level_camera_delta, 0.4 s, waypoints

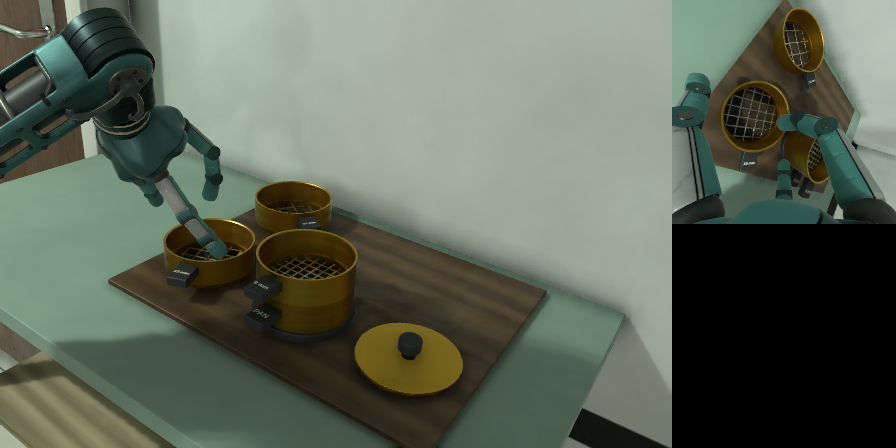R -137 330 697, 53 74 41, 83 -34 -45, 105, tips 0 -95 148, 0 0 145, -75 44 152. Base. Camera 442, 3 46 89, 100 -7 0

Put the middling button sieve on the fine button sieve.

R514525510500500500501t500500500i500500500m500500500 B500500500
